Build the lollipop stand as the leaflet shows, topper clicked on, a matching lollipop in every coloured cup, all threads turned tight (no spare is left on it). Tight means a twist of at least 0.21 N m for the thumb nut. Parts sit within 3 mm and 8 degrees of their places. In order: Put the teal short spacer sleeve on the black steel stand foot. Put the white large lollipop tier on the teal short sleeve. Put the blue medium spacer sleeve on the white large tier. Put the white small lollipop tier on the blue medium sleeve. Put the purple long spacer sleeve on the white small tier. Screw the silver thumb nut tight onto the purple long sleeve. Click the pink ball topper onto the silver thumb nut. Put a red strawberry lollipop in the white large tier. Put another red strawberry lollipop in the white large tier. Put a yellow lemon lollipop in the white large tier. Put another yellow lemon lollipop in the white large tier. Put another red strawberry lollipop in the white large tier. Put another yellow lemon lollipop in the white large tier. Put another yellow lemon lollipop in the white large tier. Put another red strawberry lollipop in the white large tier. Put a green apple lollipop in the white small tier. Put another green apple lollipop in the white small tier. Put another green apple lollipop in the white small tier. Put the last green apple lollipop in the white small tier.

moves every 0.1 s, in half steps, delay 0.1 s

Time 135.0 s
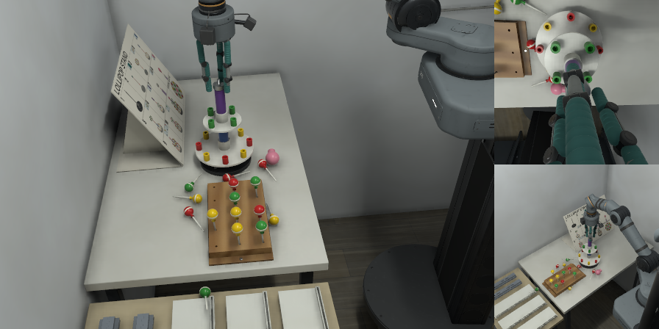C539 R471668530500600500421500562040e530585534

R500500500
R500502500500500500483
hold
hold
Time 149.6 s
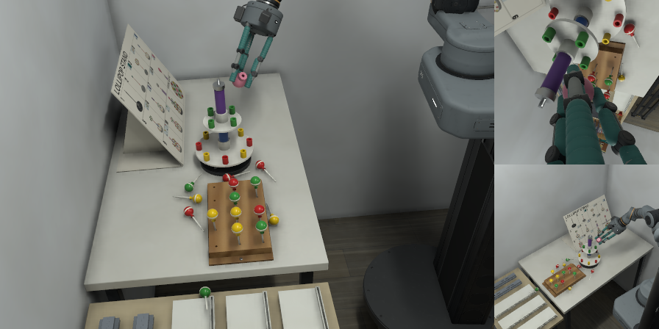C539 R484670541462575446555566551036e561584569

R492482506510474525500
R490482507511474526500
R491482509513474525500
R490482507513474525500
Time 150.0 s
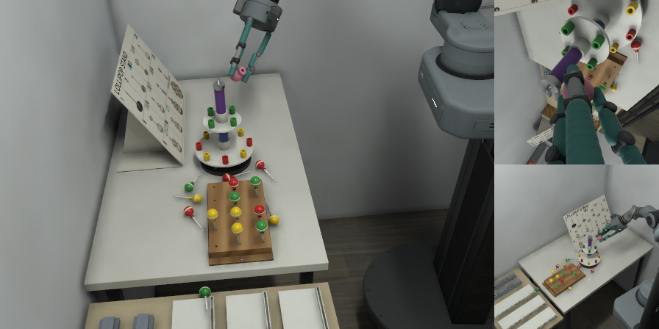C539 R482666542459572445531569566036e563585570

R490482507513474525500
R490484507513474525500
R493484507513476525500
R491482509513476525500
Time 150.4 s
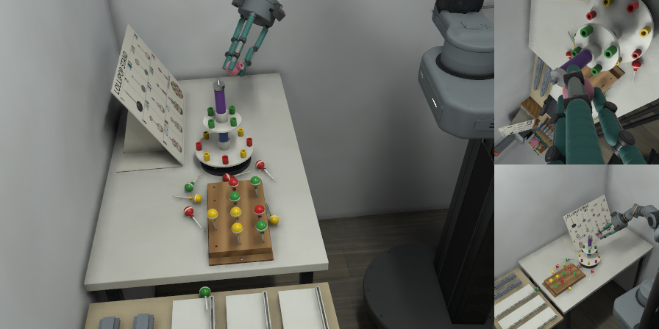C539 R480662544456570443504565576036e564586571

R491482509514476527500
R490484507514476527500
R492484506513476525500
R492484506514476527500
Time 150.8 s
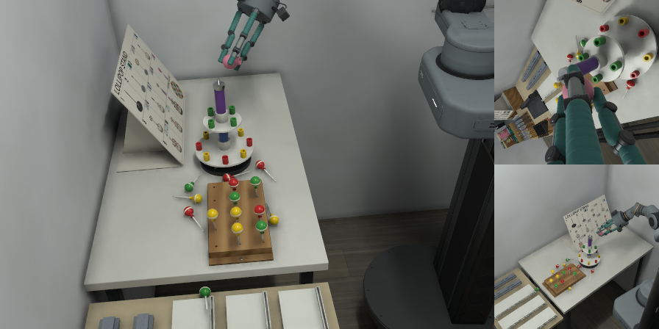C539 R478659545453567442478554581036e565587572

R492486506514478527500
R493486505516478526500
R493486505516478526500
R492486506516478526500
